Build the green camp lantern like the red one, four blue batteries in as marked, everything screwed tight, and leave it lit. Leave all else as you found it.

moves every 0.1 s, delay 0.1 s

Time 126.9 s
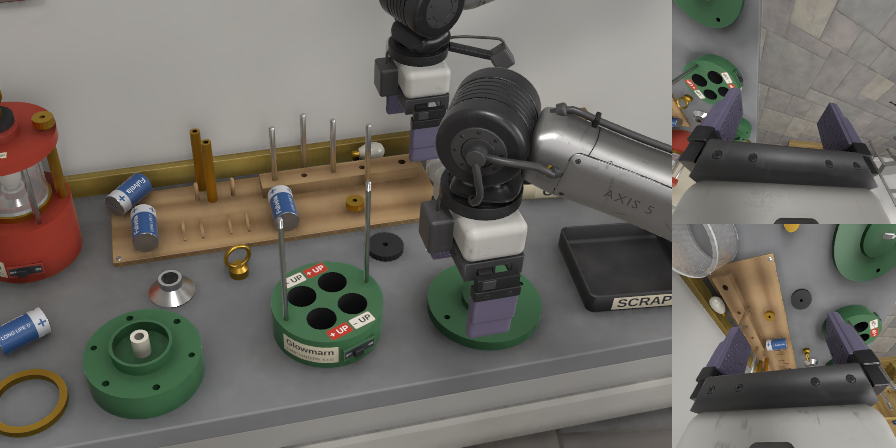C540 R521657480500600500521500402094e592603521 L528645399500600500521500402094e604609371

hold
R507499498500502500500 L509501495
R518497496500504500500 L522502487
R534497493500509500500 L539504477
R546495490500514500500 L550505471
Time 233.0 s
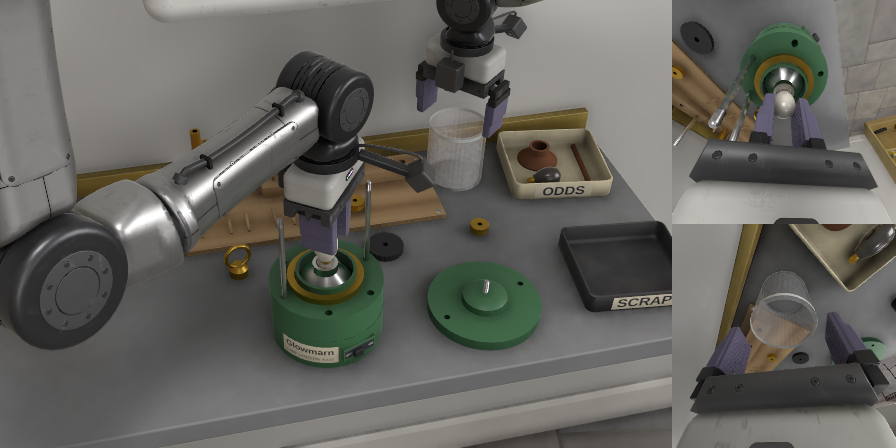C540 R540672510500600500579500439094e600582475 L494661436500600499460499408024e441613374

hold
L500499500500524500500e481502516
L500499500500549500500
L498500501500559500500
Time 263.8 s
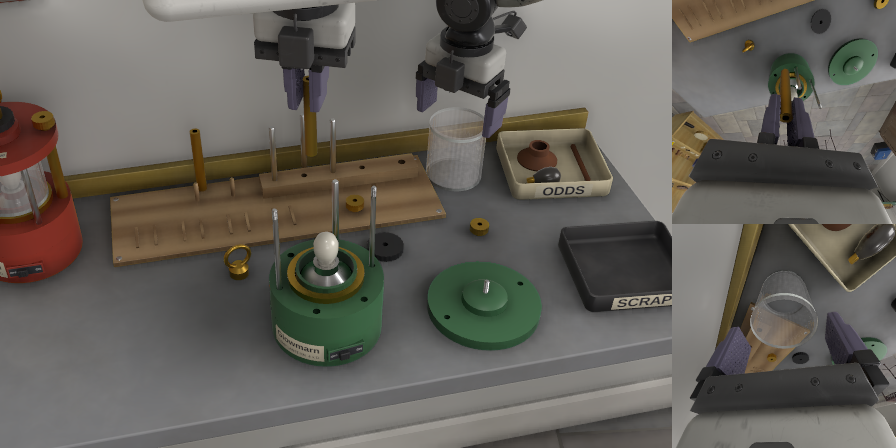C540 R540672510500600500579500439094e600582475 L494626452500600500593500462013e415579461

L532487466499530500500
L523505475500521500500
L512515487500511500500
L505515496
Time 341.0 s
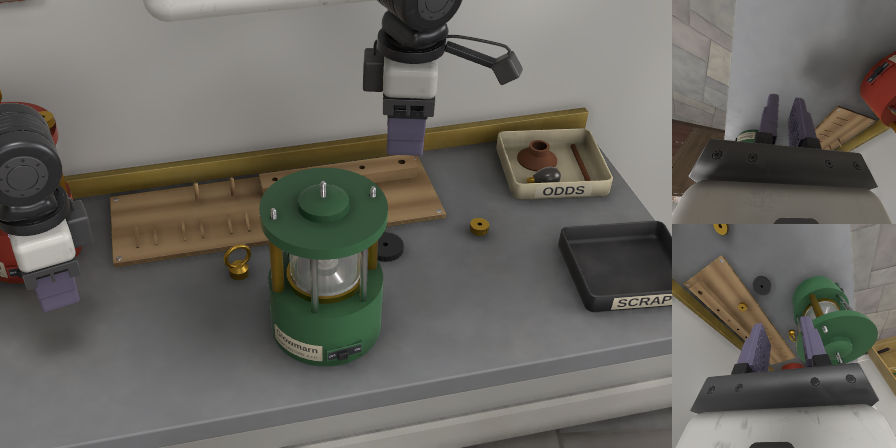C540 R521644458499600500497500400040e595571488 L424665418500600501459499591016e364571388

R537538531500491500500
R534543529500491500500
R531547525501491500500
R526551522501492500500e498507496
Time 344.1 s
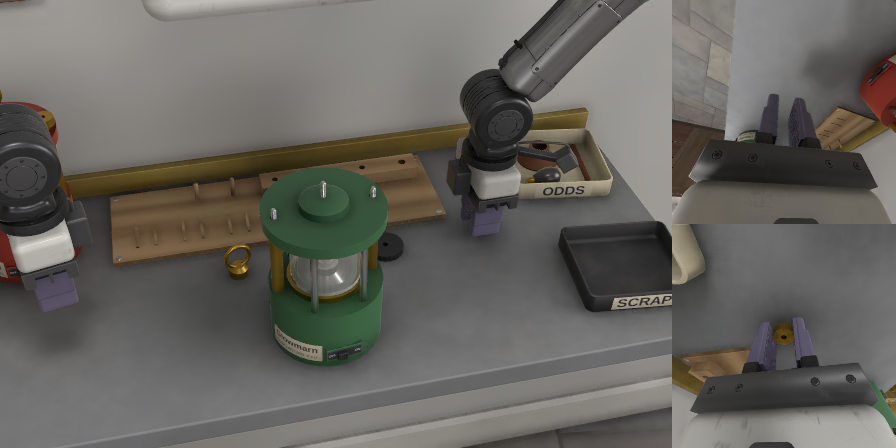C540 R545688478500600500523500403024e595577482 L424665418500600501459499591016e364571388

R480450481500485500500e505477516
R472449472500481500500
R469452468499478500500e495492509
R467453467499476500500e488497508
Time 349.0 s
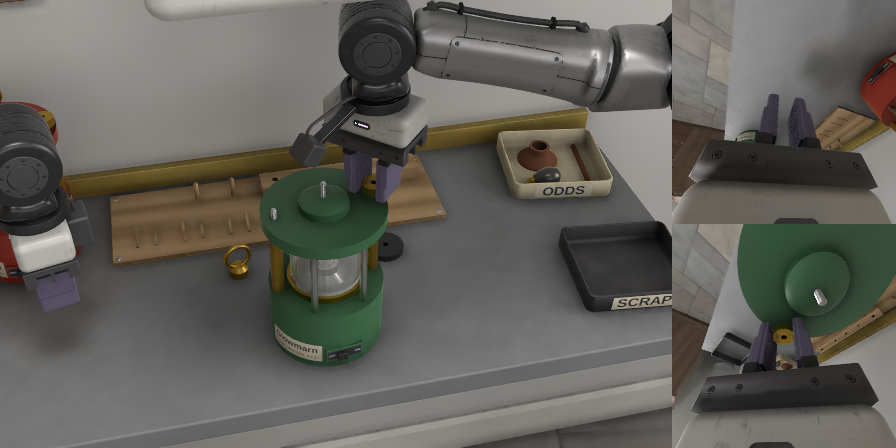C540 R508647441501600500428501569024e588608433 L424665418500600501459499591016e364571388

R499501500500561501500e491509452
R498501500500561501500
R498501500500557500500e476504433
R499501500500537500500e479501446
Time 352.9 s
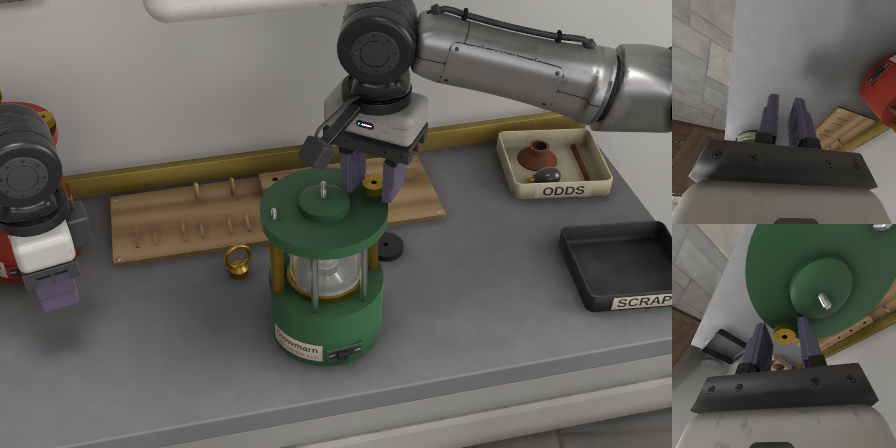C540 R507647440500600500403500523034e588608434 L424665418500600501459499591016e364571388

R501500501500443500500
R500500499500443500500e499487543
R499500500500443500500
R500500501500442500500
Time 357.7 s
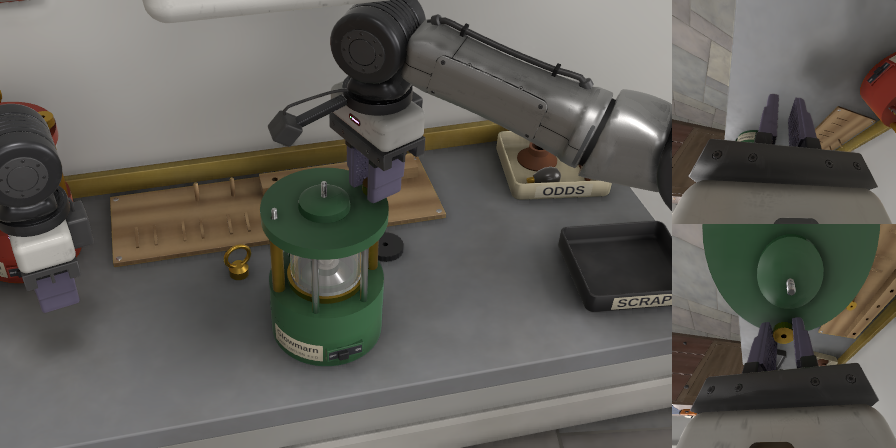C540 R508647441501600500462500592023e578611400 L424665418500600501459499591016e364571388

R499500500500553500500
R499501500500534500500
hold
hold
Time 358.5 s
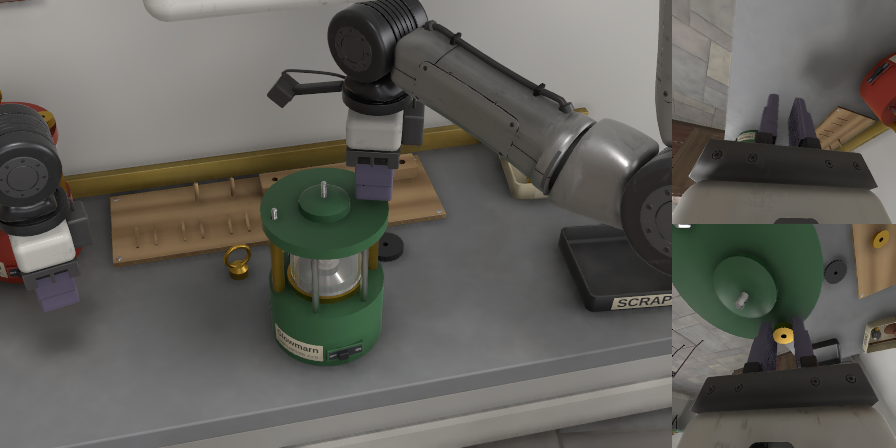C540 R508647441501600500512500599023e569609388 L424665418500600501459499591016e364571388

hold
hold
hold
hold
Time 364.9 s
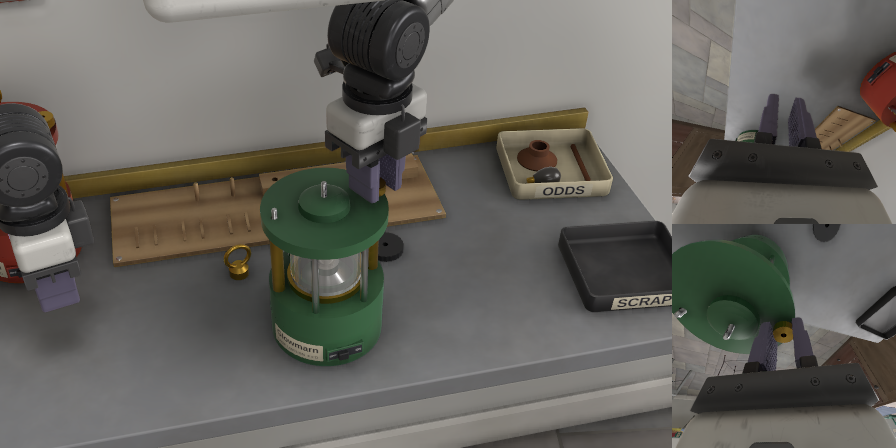C540 R508647440501600500576500565022e560572496 L424665418500600501459499591016e364571388

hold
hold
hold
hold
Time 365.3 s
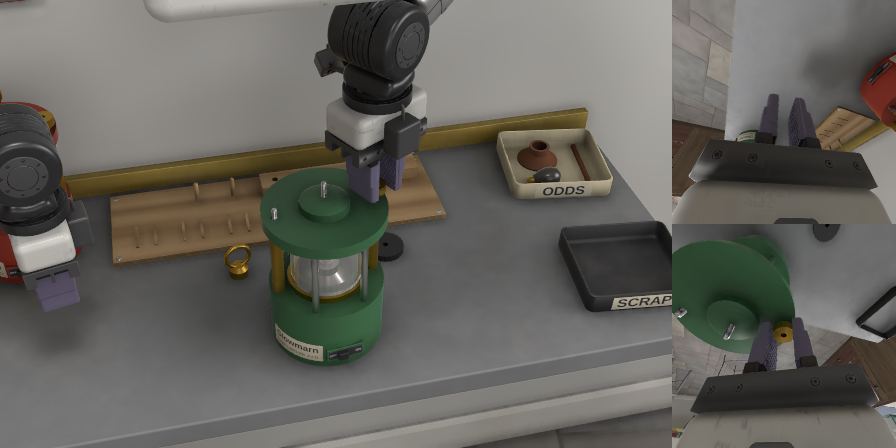C540 R508647440501600500576500565022e560572496 L424665418500600501459499591016e364571388

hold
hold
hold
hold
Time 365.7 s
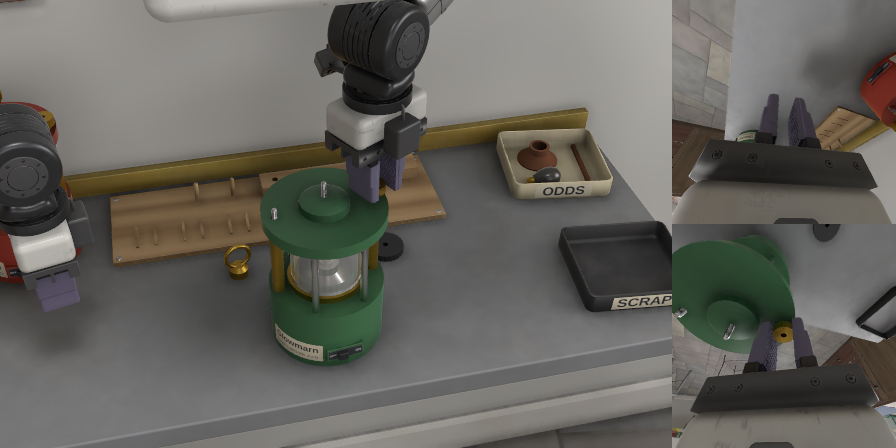C540 R508647440501600500576500565022e560572496 L424665418500600501459499591016e364571388

R499500500500523501500
R499500499500547501500
R499500499500558500500
R499500499500559500500
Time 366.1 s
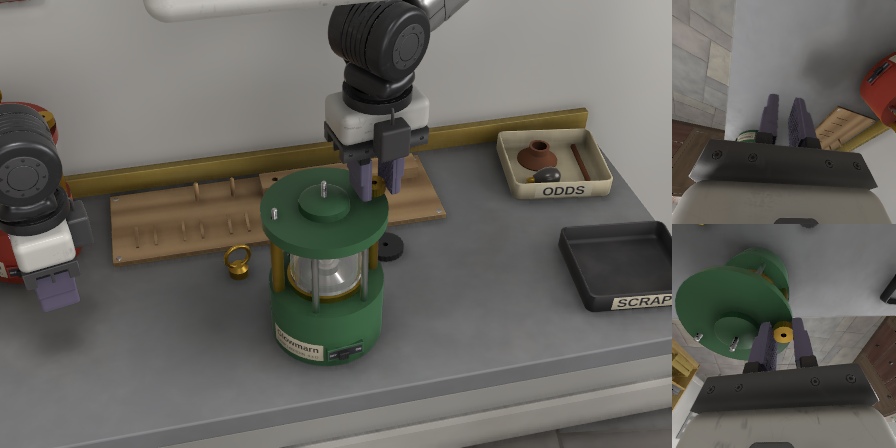C540 R508647440500600500599500516022e569580490 L424665418500600501459499591016e364571388

R499500500500559500500
R499500500500559500500
R499500500500559500500
R499500500500559500500
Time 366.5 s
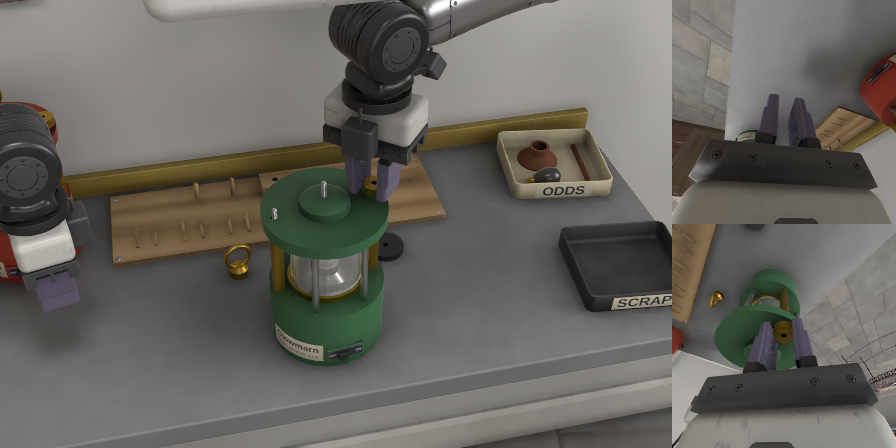C540 R507647440500600500577500436022e580590476 L424665418500600501459499591016e364571388

R499500500500558500500
R500500500500558500500e514518466
R500500500500559500500
R500500500500559500500
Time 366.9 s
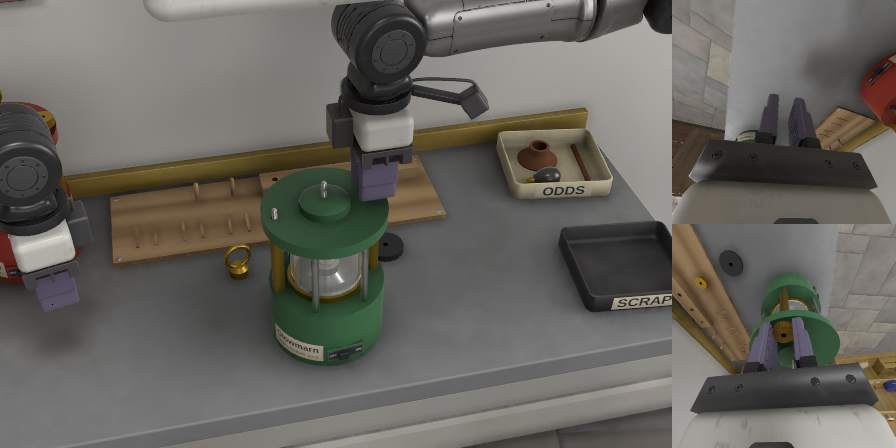C540 R507647441500600500502500400022e586598462 L424664418500600501459499591016e364571388

R500500500500558500500
R500500500500558500500e506515462
R500500500500558500500
R500500500500559500500
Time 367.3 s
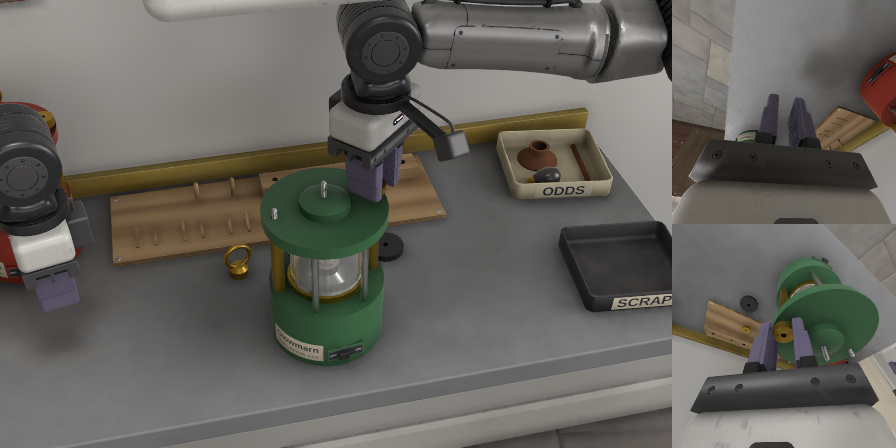C540 R507647441500600500426500433022e589605445 L424665418500600501459499591016e364571388

R500500499500559500500
R500500499500558500500e497510456
R500500499500558500500
R500500499500558500500
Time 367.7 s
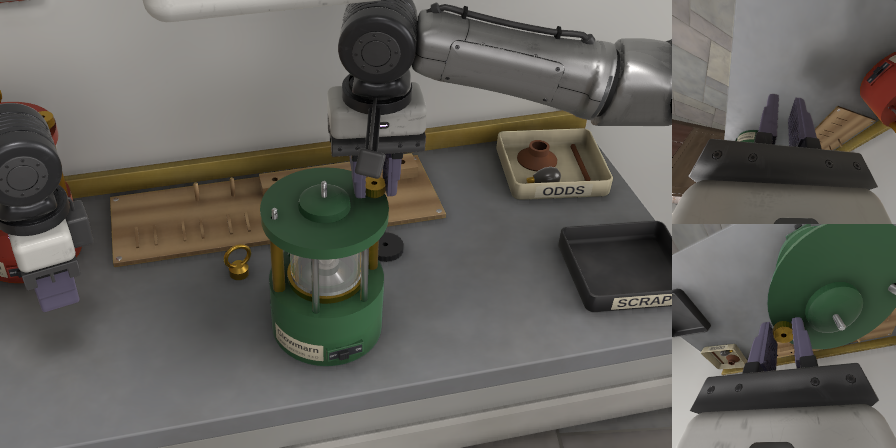C540 R508647441500600500401500513022e587609426 L424665418500600501459499591016e364571388

R500500499500558500500e487506452
R500500499500558501500
R499500499500558501500
R499500499500558500500e475499450
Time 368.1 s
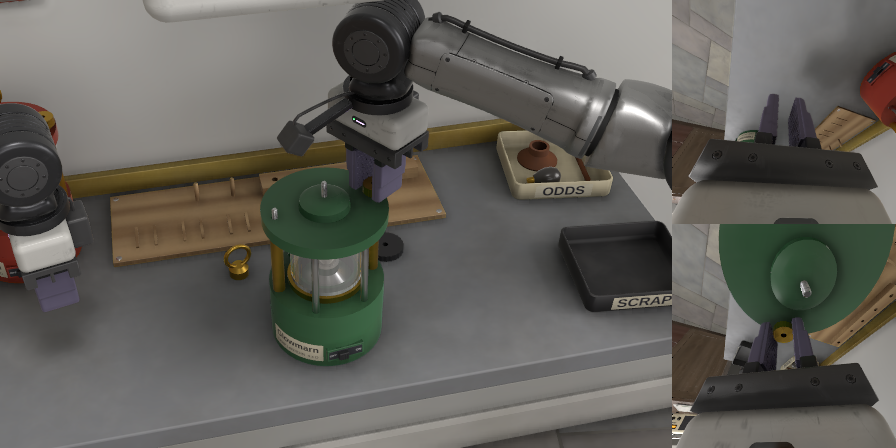C540 R508647441500600500444500583022e580611405 L424665418500600501459499591016e364571388

R499500499500558500500
R499500499500555500500e471494455
R499500500500535500500
hold
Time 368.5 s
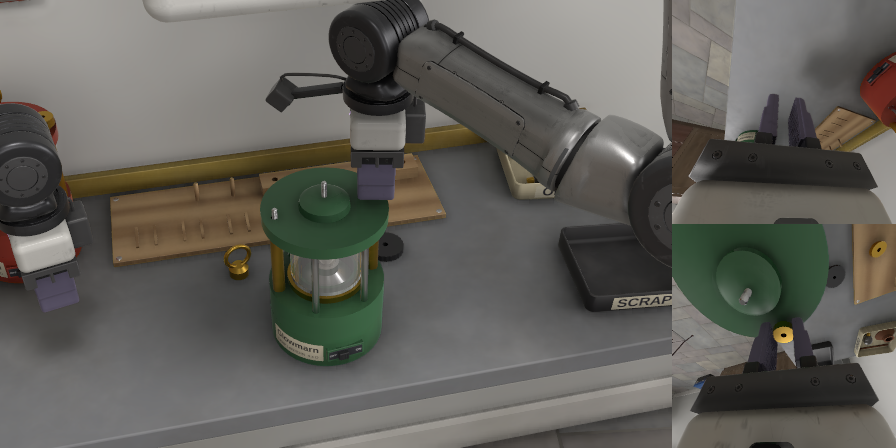C540 R508647441501600500514500599022e570609388 L424665418500600501459499591016e364571388

R499500500
hold
R499500500500500500510
R500500500500500500505
hold
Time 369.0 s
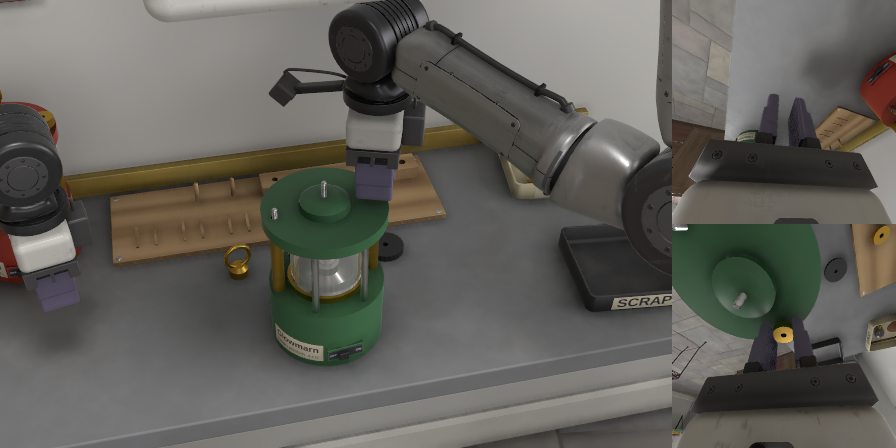C540 R508647441501600500515500599024e569609388 L424665418500600501459499591016e364571388

hold
hold
hold
R499500500500496500507
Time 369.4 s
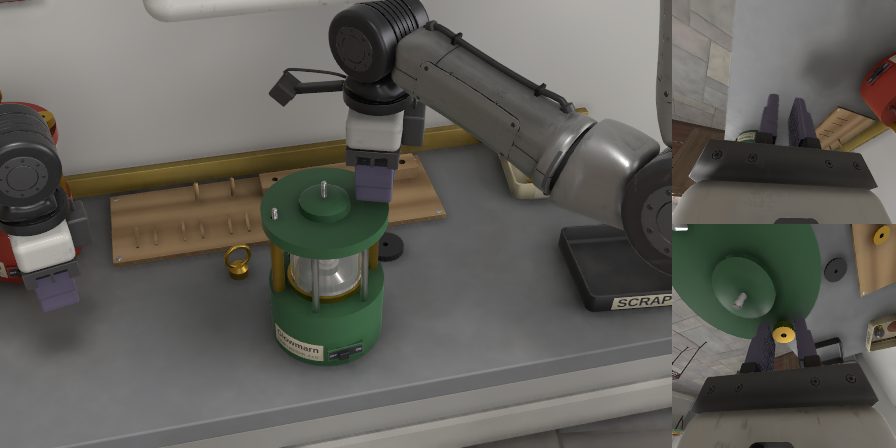C540 R508647441501600500515500599027e569609388 L424665418500600501459499591016e364571388

R499499500500477501500
R499498500500455501500e526506537
R500498501500444500500
R500500501500442499500e526503551
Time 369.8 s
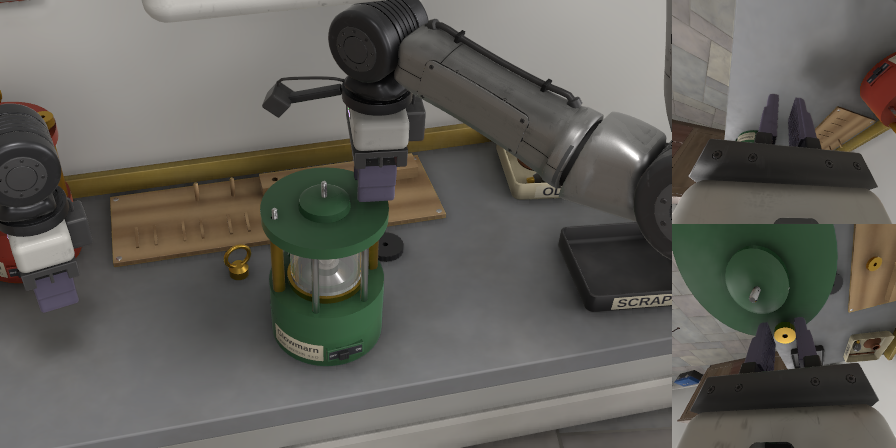C540 R508647440500600500472500596031e578611400 L424665418500600501459499591016e364571387

R499500500500442500500
R500500500500443500500e520497551
R500500500499443500500
R500500500499442500500
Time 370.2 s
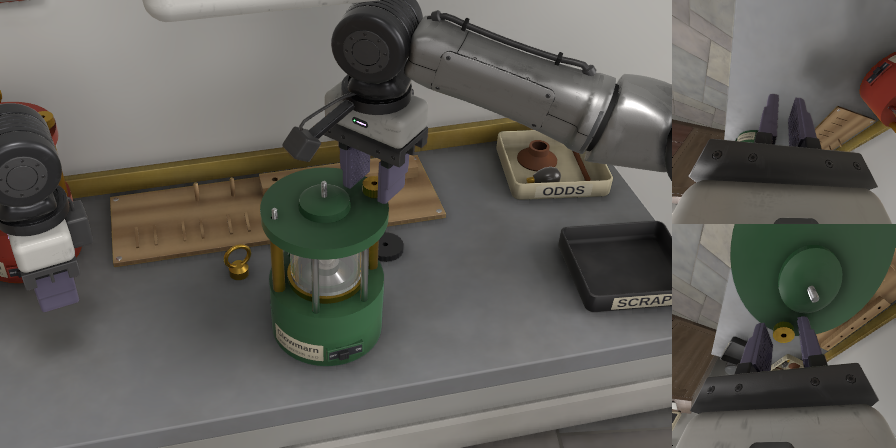C540 R508647440500600501409500542034e586610421 L424665418500600501459499591016e364571388

R500500500500442500500
R500500500500443500500e506490547
R500500500499443500500
R500500500499443500500
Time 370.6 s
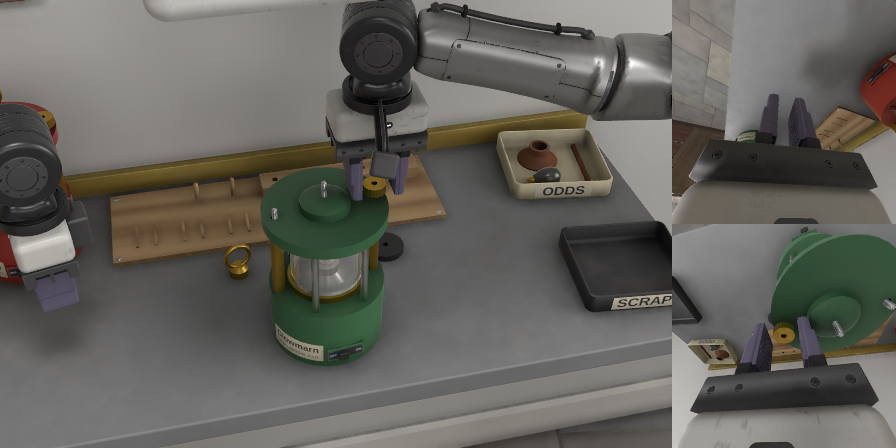C540 R508647440500600501409500460034e589606441 L424665418500600501459499591016e364571388

R500500500500443500500
R500500500500442500500e495485542
R499500500499442500500
R500500500499443500500
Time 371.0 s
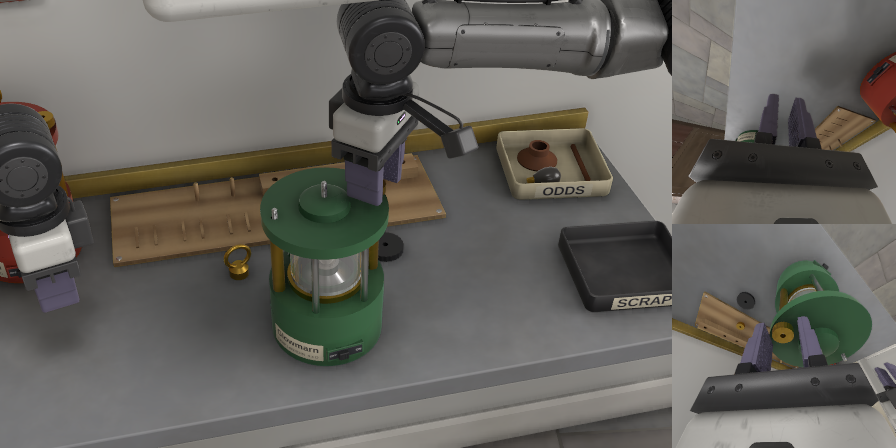C540 R508647440500600501470501405034e587600458 L424665418500600501459499591016e364571388

R500500500500443500500
R500499500500442500500
R499499500500442500500e483479537
R500500500500443500500
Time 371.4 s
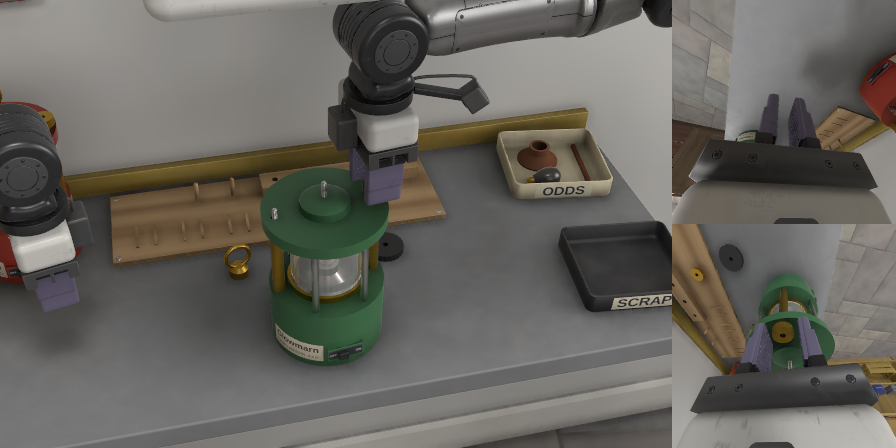C540 R508647440500600500552500414034e582592473 L424665418500600501459499591016e364571388

R500500500500443500500
R500500500500443500500
R499500500500443500500
R500500500500442500493
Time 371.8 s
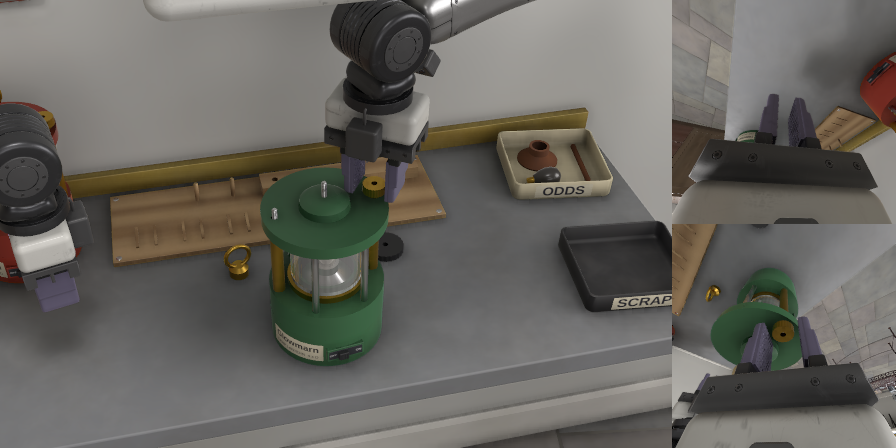C540 R508647440500600500598500482034e573583486 L424665418500600501459499591016e364571388

R500500500500442499500
R500500500500446499486
R500500501499466500500
R500500500
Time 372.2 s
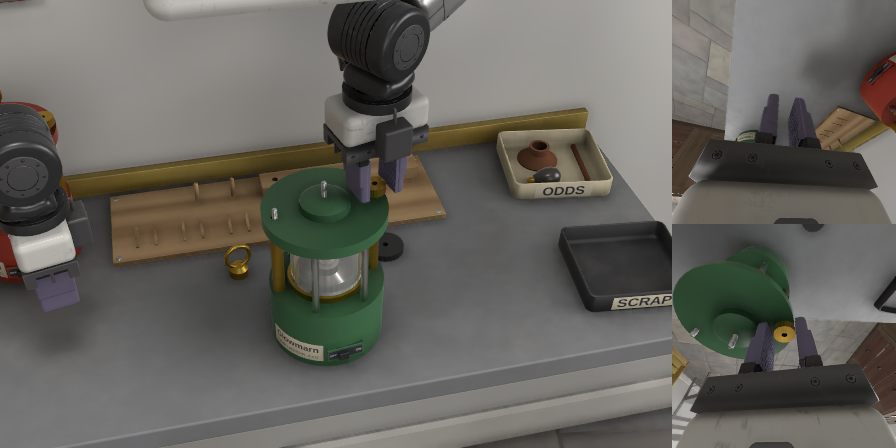C540 R508647441500600500582499558023e562573495 L424665418500600501459499591016e364571388

R499500500500499500495
hold
hold
hold
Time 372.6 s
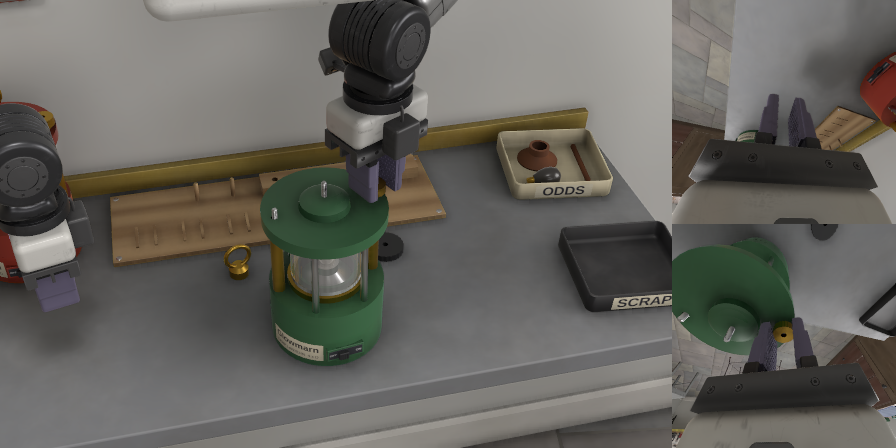C540 R508647441500600500579500561023e562573495 L424665418500600501459499591016e364571388

hold
hold
hold
hold
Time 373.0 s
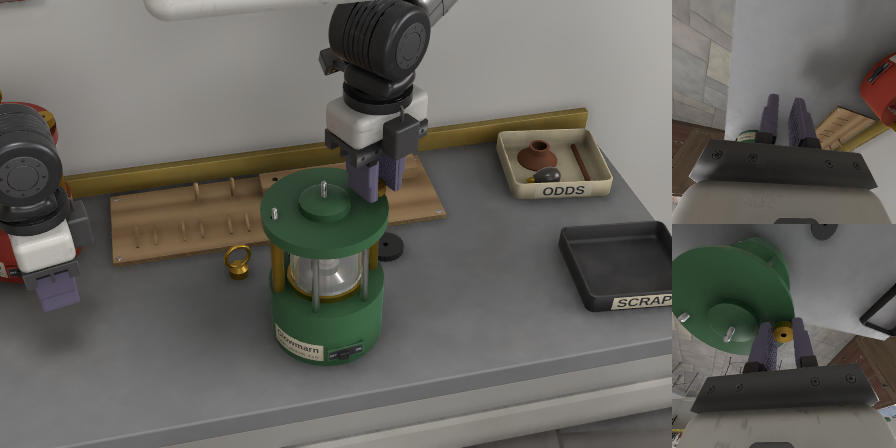C540 R508647441500600500579500561023e562573495 L424665418500600501459499591016e364571388

hold
hold
hold
hold
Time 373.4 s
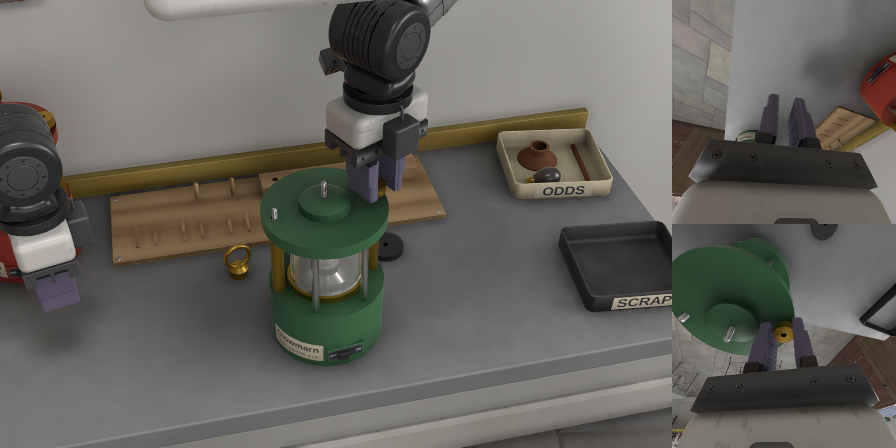C540 R508647441500600500579500561022e562573495 L424665418500600501459499591016e364571388

hold
hold
R499500500500504500500
R499500499500524500500
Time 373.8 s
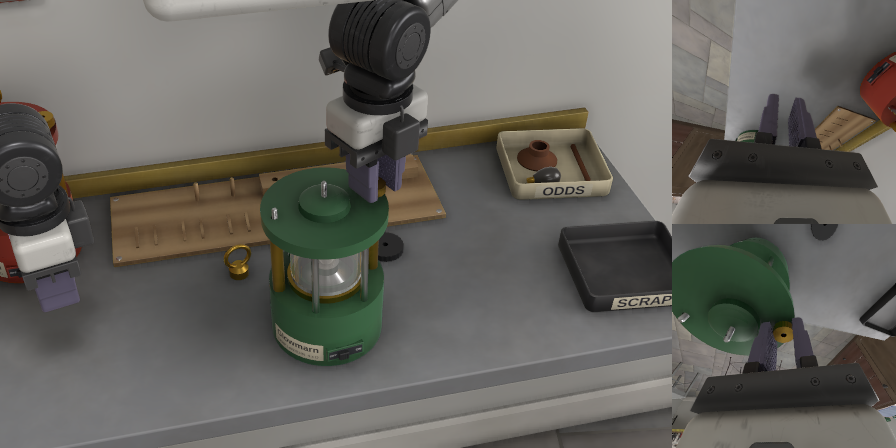C540 R508647441500600500580500560022e562573495 L424665418500600501459499591016e364571388

R500500499500545500500
R500500499500556500500
R499500500500558500500
R499500500500559500500e525524473
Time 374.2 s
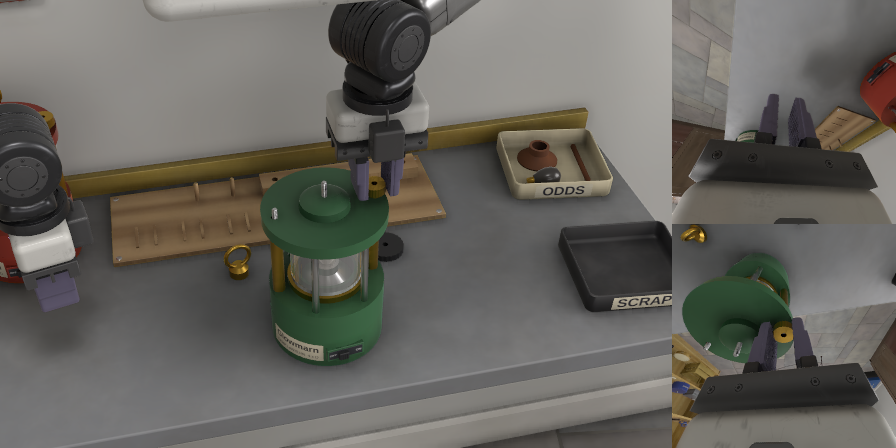C540 R508647440500600500600500501022e574583485 L424665418500600501459499591016e364571388

R499500500500559500500
R499500500500559500500
R500500500500559500500
R500500500500558501500
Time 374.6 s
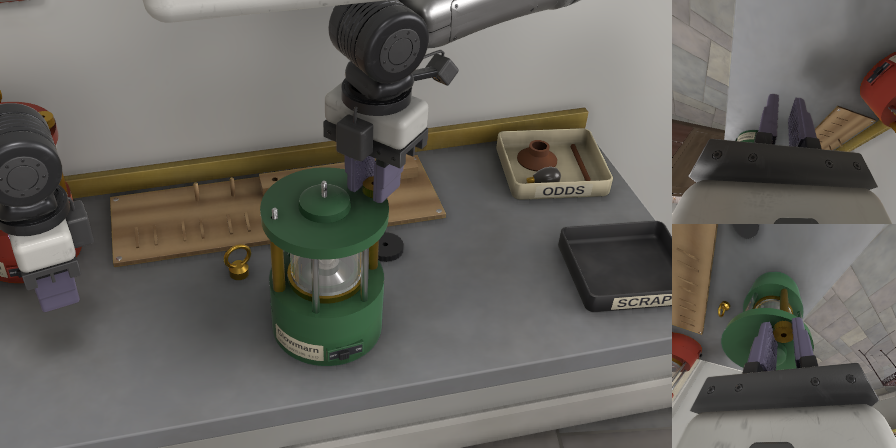C540 R507647441500600500566500425022e582593472 L424665418500600501459499591016e364571388

R500500500500558501500
R500500500500558500500e511517465
R500500500500558500500
R500500500500558500500
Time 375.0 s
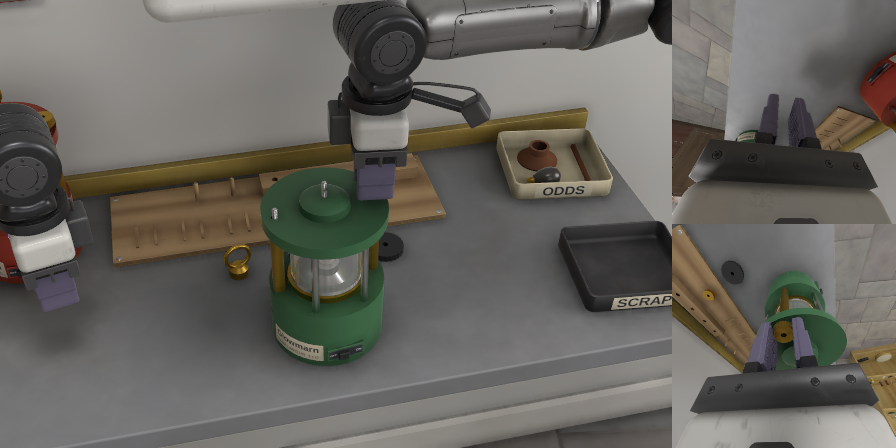C540 R507647441500600500487500401022e588600457 L424664418500600501459499591016e364571388

R500500500500559500500
R500500500500558500500e504514460
R500500500500558501500
R500500500500558501500
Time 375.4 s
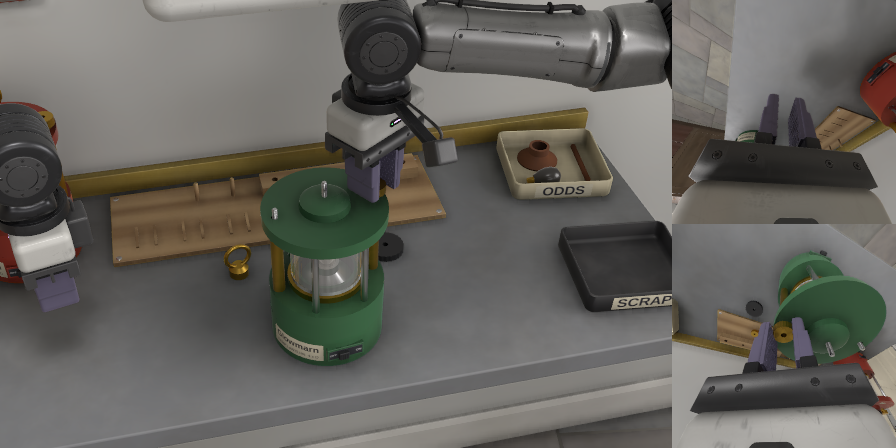C540 R508647441500600500417500445022e589606440 L424665418500600501459499591016e364571388

R500500499500558500500e496510455
R500500499500558501500
R500500499500558501500
R499500499500558501500e486506452
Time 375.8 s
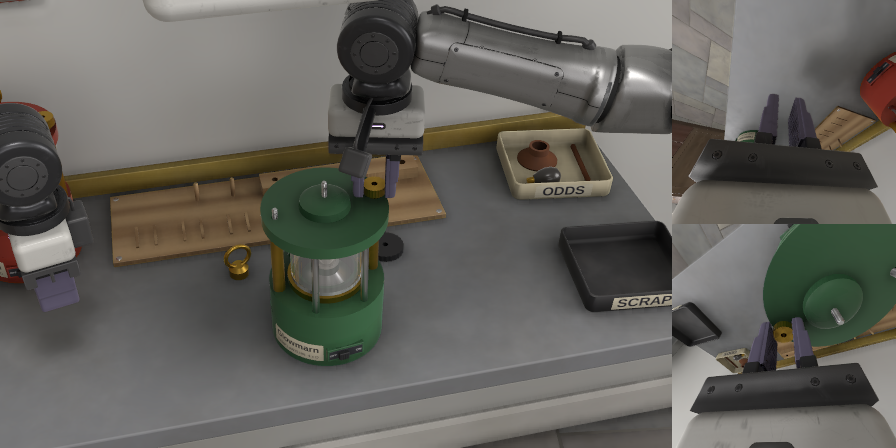C540 R508647441500600501404500527022e586610420 L424665418500600501459499591016e364571388

R499500499500558500500
R499500500500558501500e479501451
R499500500500558501500
R499500500500558501500e471495452
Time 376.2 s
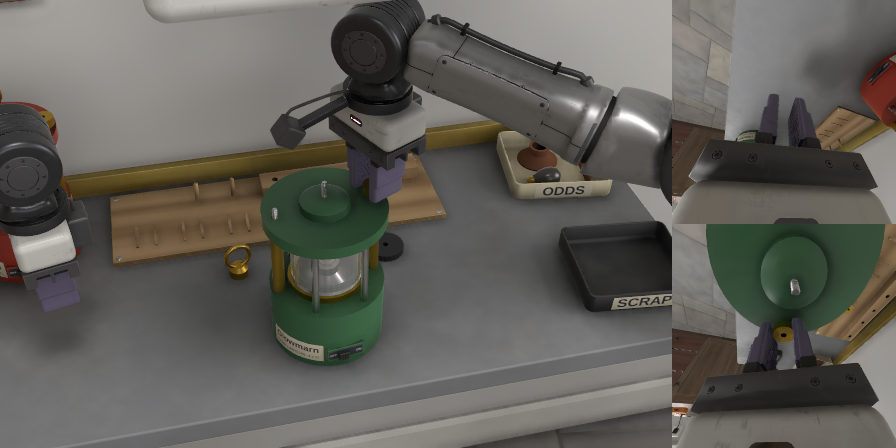C540 R508647441500600500457500590022e577611399 L424665418500600501459499591016e364571388

R499500500500554500500
R499500500500534500500e474493466
R499500500500513500500
hold
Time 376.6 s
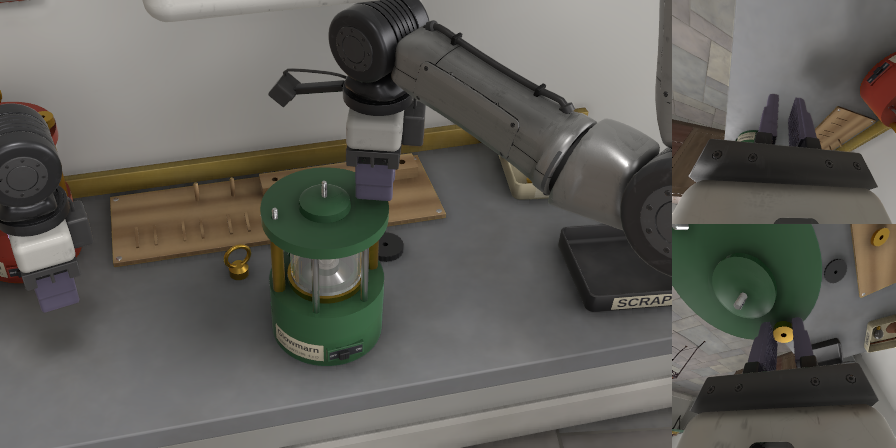C540 R508647441501600500518500598022e567608385 L424665418500600501459499591016e364571388

hold
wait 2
R499500500500500500510
R499500500500500500505
hold
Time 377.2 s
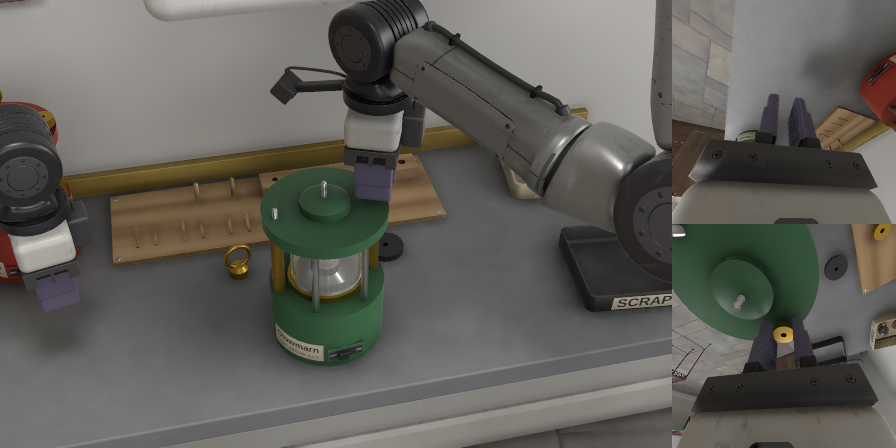C540 R508647441501600500518500598024e567608385 L424665418500600501459499591016e364571388

hold
R500499500500487500500
R500498500500465500504e522506528
R500498501500449500500
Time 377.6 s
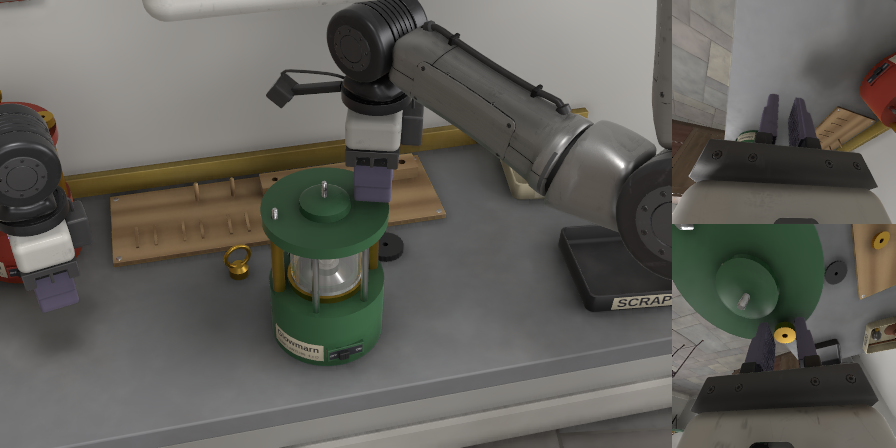C540 R507647440501600500496500600027e571609390 L424665417500600501459499591016e364571388

R501499501500443500500e531506548
R500500499500442501500
R500501500500443500500e524500550
R500500500499443500500
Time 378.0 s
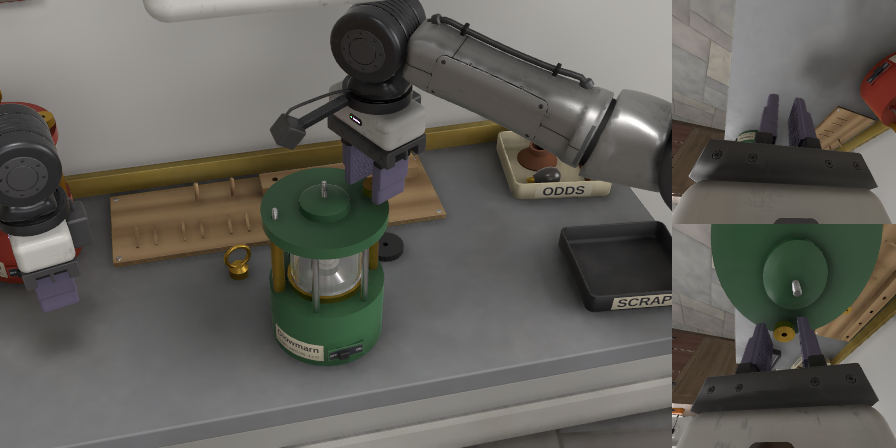C540 R508647440500600501423500563034e583611410 L424665418500600501459499591016e364571388

R500500501499443500500
R500500500499443500500e512494549
R500500499500443500500
R500500500500443500500
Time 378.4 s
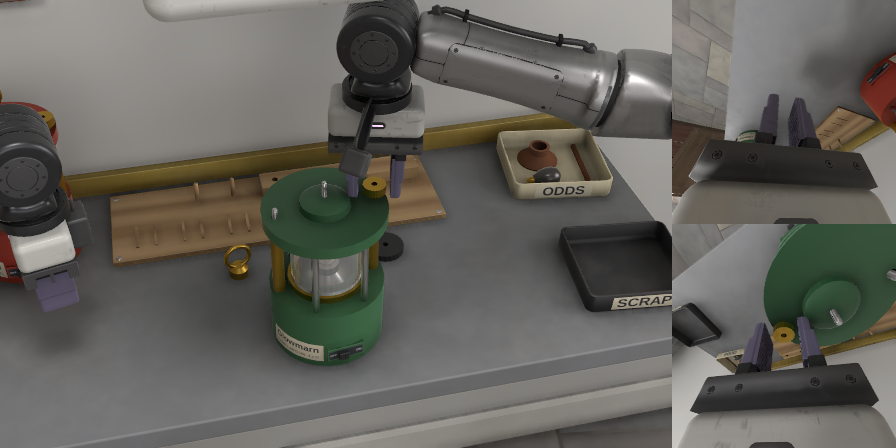C540 R508647441500600501401500484034e588608431 L424665418500600501459499591016e364571388

R500500500500443500500
R500500500500443500500e500487545
R500500500499443500500
R500500500499443500500
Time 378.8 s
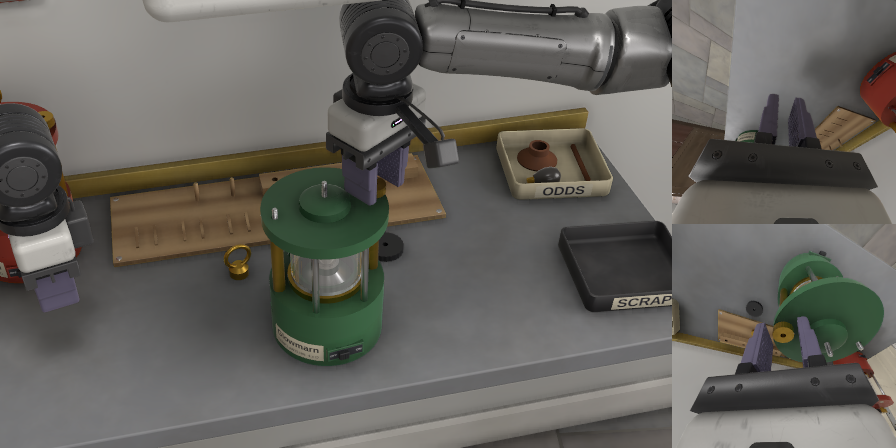C540 R508647441500600501446500416034e589603449 L424665418500600501459499591016e364571388

R500500500500443500500
R500500500500443500500
R499500500500442500500e488482539
R499500500500443500500
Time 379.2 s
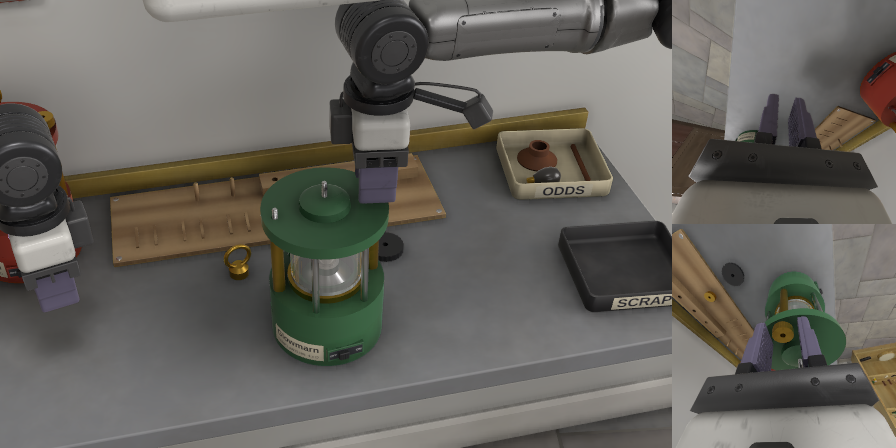C540 R508647440499600500527500404034e586597465 L424665418500600501459499591016e364571388

R500499501500443500500
R500499500499443500500
R500500500500443500500
R500500500500443500500
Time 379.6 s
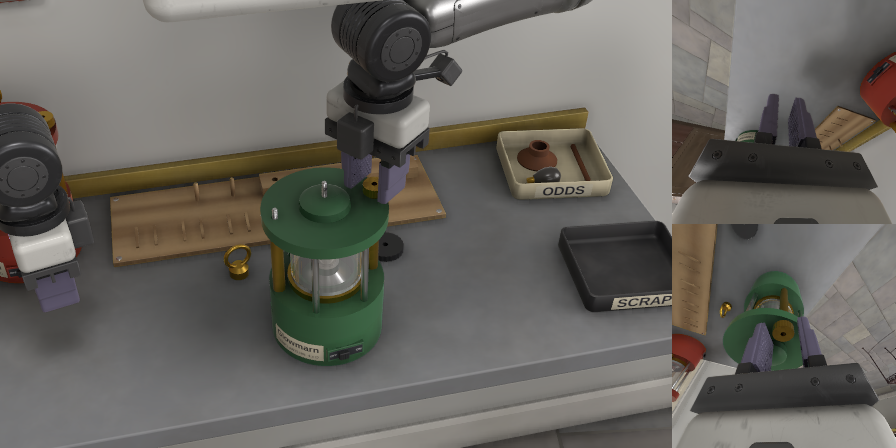C540 R508647441499600500590501456034e579588479 L424665418500600501459499591016e364571388

R500500500500443499500
R500500500500443500500e470474530
R500500500500443500500
R500500500500455500494
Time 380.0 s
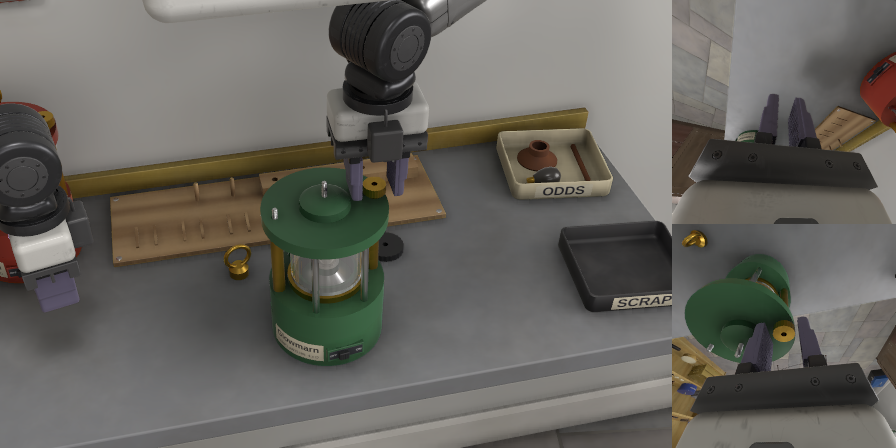C540 R508647441500600500593500538034e567577492 L424665418500600501459499591016e364571387

R500501500500478500500
R500502499499494500483
hold
R500500501500501500500
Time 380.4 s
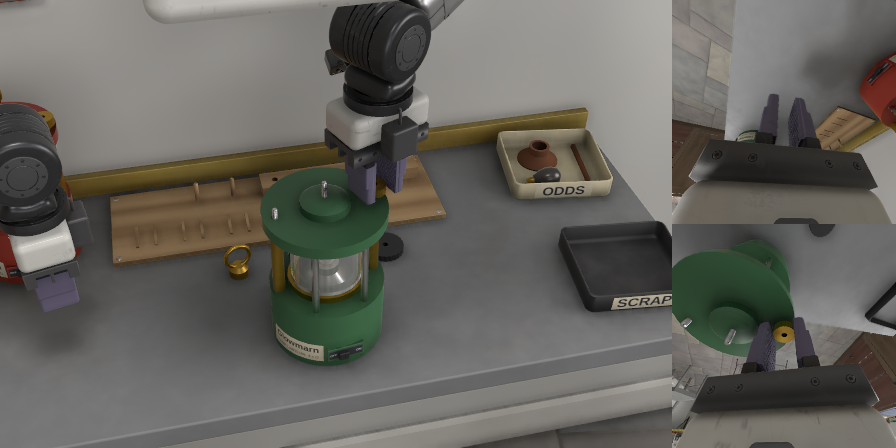C540 R508647440500600499583500556022e564575494 L424665418500600501459499591016e364571388

hold
hold
hold
R499500500500500500490
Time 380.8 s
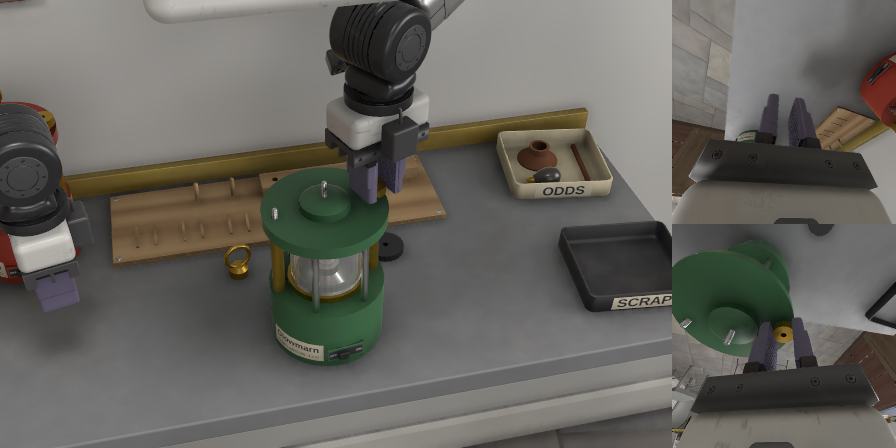C540 R508647440500600499583500555022e564575494 L424665418500600501459499591016e364571388

hold
hold
hold
hold
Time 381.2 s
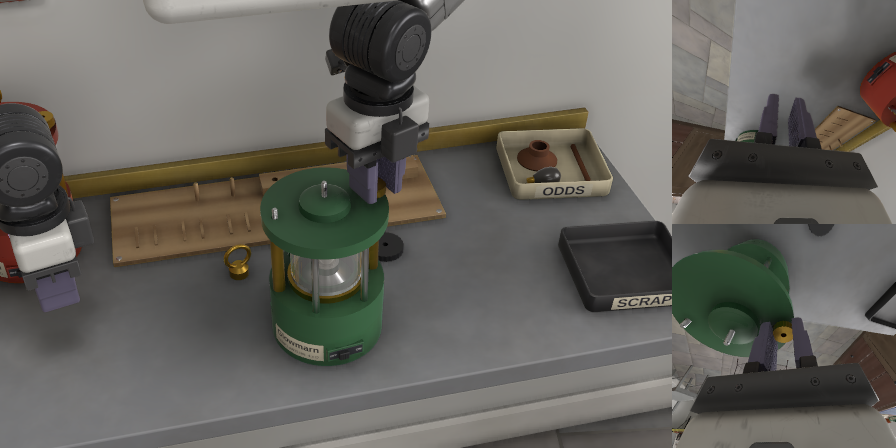C540 R508647440500600499583500555022e564575494 L424665418500600501459499591016e364571388

hold
hold
hold
hold
R499500500500524500500
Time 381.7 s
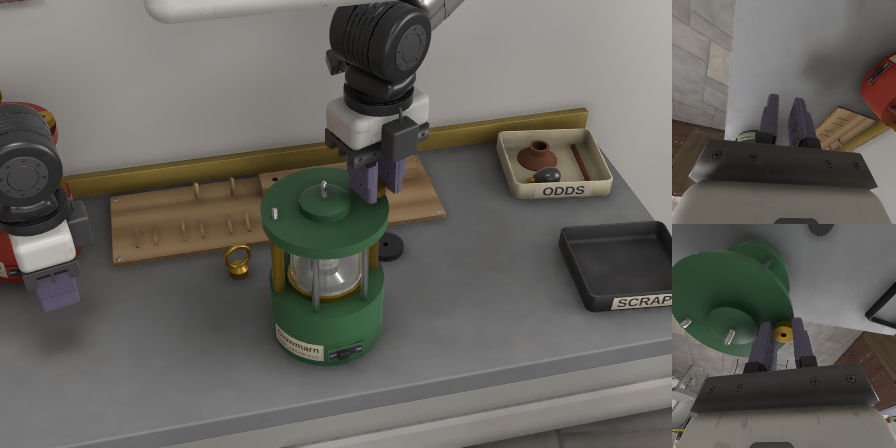C540 R508647440500600499583500555022e564575494 L424665418500600501459499591016e364571388

R499500499500548500500
R500500498500558500500
R499500499500559500500
R499500500500559500500
